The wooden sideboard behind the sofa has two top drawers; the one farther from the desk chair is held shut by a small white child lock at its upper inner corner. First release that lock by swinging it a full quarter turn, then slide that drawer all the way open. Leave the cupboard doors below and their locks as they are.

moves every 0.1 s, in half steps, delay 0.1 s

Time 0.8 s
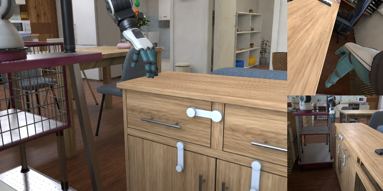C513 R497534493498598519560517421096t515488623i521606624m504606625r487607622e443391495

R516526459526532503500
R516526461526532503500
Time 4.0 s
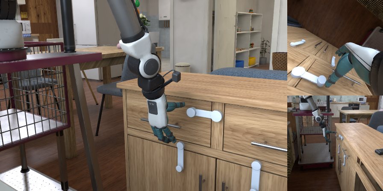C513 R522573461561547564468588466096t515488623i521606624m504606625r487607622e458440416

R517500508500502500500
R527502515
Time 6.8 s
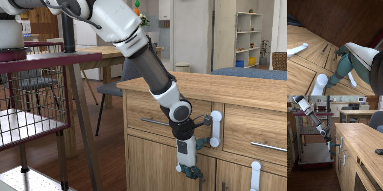C513 R543603458562547564468588466096t513487622i521606624m504606625r487607622e464479412

hold
Rt505503501
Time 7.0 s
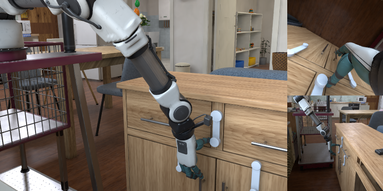C513 R543603458562547564468588466096t513487623i521606624m504606625r487607622e464479412

R496494500t503516503i500491501m500490500r500491500
R484490500t502518502i500488501m500488500r500488500
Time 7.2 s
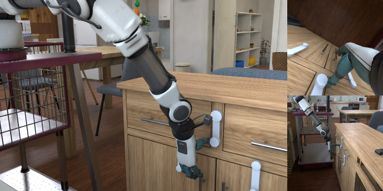C513 R543603458562547564468588466096t513488623i521605624m504606625r487607622e464479413

R468482501t501516501i500486500m500488500r500488500
R449472507t500510500i500489500m500488500r500488500
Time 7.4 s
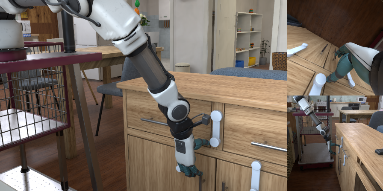C513 R541602457562547563468588467078t515502625i521595625m504596625r488597622e463478412

R438462518t500511500i500488500m500488500r500488500
R431456527t500513500i500487500m500488500r500488500
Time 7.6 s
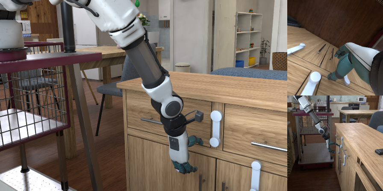C513 R535599458562547563468588467066t515507625i521588625m504590625r488590622e464472413

R430454531t500511500i500488500m500488500r500488500
R430452537t500509500i500488500m500488500r500488500
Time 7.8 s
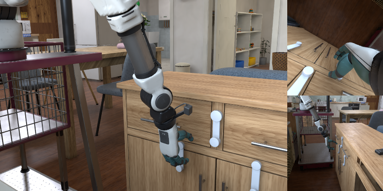C513 R528594461562547563468589467050t515516625i521580625m504582625r488583622e466463417

R433452541t500508500i500490500m500488500r500488500
R437452548t500502500i500495500m500495500r500495500
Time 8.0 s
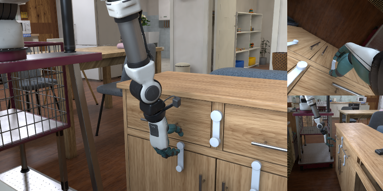C513 R521589465562547563468589467038t515521625i521573625m504574625r488575622e468453424

R442456552t500504500i500497500m500495500r500495500
R451460563t500505498i500496499m500498499r500498500
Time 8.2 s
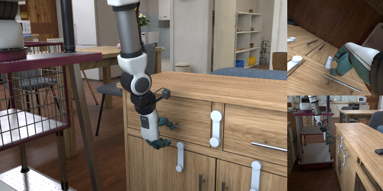C513 R515585469562547563468588467032t515523625i521569625m504570625r488571622e471445432

R463470569t500502500i500499500m500498500e518464578
R483484571t500501500e521484570
